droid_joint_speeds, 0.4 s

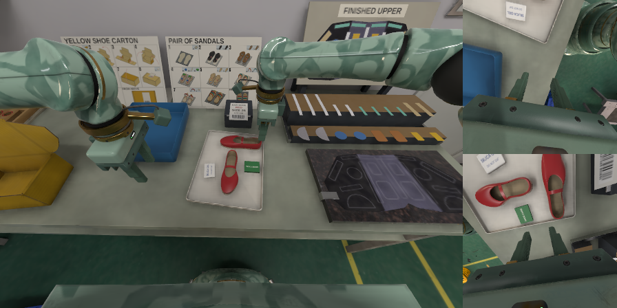R joints 112 22 -108 87 132 -94 8, 529 -98 138, -2 -1 -100, 99 -13 -2, 37. L joints 116 54 -98 133 134 -105 21, 365 202 183, -1 -1 -100, -100 0 1, 45. Torso joints 287. Base. Head 0 52. Camera 162 0 495, 61 0 -79, 0 -100 0

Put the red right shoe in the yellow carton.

[-0.36, -0.38, 0.03, -0.70, -0.19, 0.10, -0.25, 0.66, 0.00, 0.00, 0.00, 0.01, 0.00, 0.00, 0.00, 0.59, 0.000, 0.000, 0.000, 0.000, 0.00, 0.00]
